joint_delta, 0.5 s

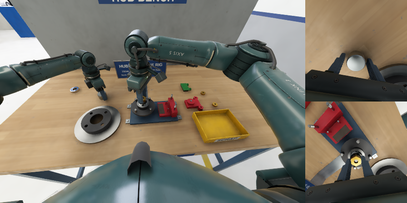R joints 95 14 -85 93 -86 96 -164, 428 9 107, 1 0 -100, -90 43 -1, 28. L joints 91 37 -97 72 93 -84 -18, 564 241 17, 0 0 -100, -81 -59 0, 61. Torso joints 341. Base. Head -5 46. Camera 110 -7 410, 69 -6 -72, -9 -100 0

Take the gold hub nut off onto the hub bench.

R508499506498508511479487 L507502504503502491501500 B500500500
